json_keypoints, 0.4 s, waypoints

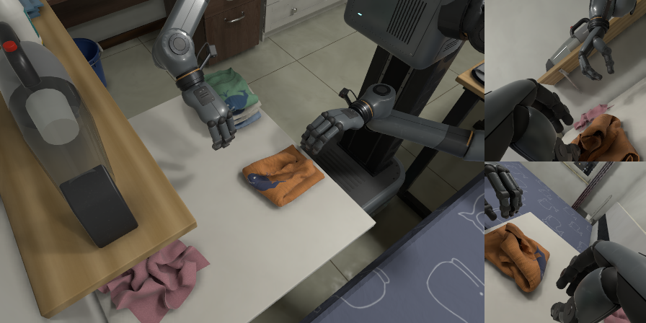R 616 -26 867, -1 14 -99, -4 99 14, 19, tips 17 29 124, 25 65 125, 6 65 125, -14 65 121. L 423 93 815, 77 -1 -64, -64 -1 -77, 25, tips 16 -26 123, 25 -68 124, 6 -68 124, -14 -68 121. Base. Camera 876 425 1496, -33 -47 -82, -81 58 0
{"right": {"points": [616.8, -43.3, 985.5, 616.4, -45.4, 863.9, 614.7, -6.6, 869.6], "thumb": [16.8, 29.0, 123.7], "index": [25.1, 64.6, 124.9], "middle": [5.6, 64.9, 124.7], "ring": [-14.2, 65.1, 120.8]}, "left": {"points": [330.7, 94.0, 892.0, 408.1, 92.7, 797.5, 437.2, 93.0, 832.3], "thumb": [16.5, -26.0, 123.3], "index": [25.4, -67.9, 124.3], "middle": [5.6, -67.8, 124.3], "ring": [-14.4, -67.9, 121.3]}, "base": [0.0, 0.0, 0.000]}

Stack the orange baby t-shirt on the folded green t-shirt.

{"right": {"points": [616.8, -43.3, 985.6, 616.4, -45.5, 864.0, 614.7, -6.6, 869.7], "thumb": [16.9, 28.7, 123.7], "index": [24.9, 64.2, 124.9], "middle": [5.6, 65.0, 124.7], "ring": [-14.1, 65.0, 120.7]}, "left": {"points": [326.3, 98.5, 917.0, 399.5, 97.7, 819.2, 430.2, 97.8, 852.9], "thumb": [16.6, -26.5, 123.3], "index": [25.1, -67.2, 124.3], "middle": [5.6, -67.9, 124.3], "ring": [-14.3, -68.0, 121.2]}, "base": [0.1, 0.0, 0.000]}
